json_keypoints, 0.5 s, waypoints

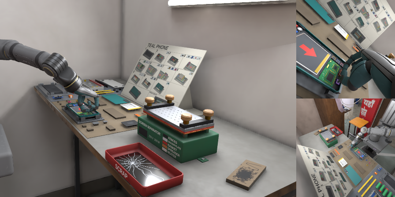R 445 -44 28, 5 -1 -100, 99 -14 5, 0, tips 14 33 90, 17 43 91, 5 37 55. Base. Camera 98 -946 353, 53 80 -26, 84 -54 4
{"arm": {"points": [439.1, -43.5, 147.7, 435.2, -42.7, 27.3, 455.0, -45.5, 28.3], "thumb": [14.4, 33.3, 89.7], "index": [17.3, 42.7, 90.8], "middle": [5.4, 37.0, 55.0]}, "base": [0.0, 0.0, 0.000]}

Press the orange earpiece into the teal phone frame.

{"arm": {"points": [439.2, -43.1, 138.2, 435.3, -43.4, 17.8, 455.3, -42.1, 18.8], "thumb": [14.8, 34.3, 89.2], "index": [17.3, 41.6, 90.1], "middle": [5.4, 36.6, 56.5]}, "base": [0.0, -0.1, 0.000]}
